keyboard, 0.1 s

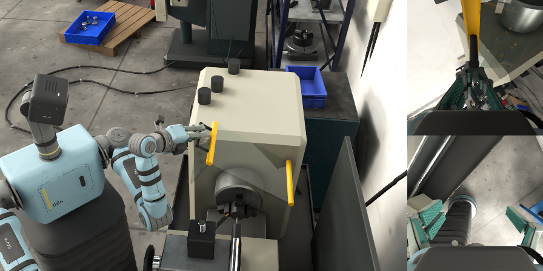R -297 1160 325, 0 100 0, -78 0 -62, 120. L -7 845 946, 69 37 63, -52 85 8, 11. Camera 2286, 0 67 74, 100 0 0

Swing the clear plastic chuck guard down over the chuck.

L> a10 f23 w2 i1 q1 j3 x4
